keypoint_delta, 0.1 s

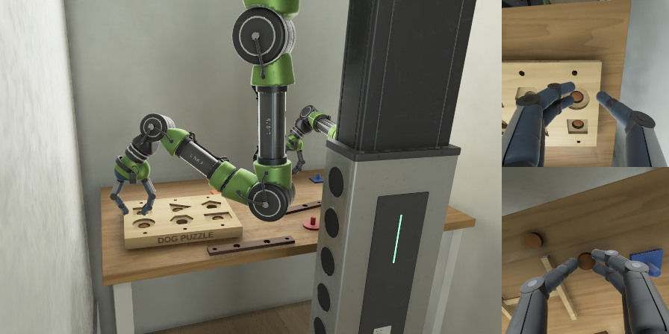R 185 523 1589, 0 100 0, 98 0 19, 19, tips 0 -18 145, 12 17 146, -12 17 146. L -300 459 1011, 1 100 0, -98 1 -20, 31, tips 0 25 146, 12 -23 146, -12 -24 147. Base. Camera 563, 1 31 95, 100 -4 0

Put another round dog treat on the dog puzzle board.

R468477459514500501485500496t500508498i500494499m500494499 L500501499495500499504500501t500500500i500501500m500500500 B500500500
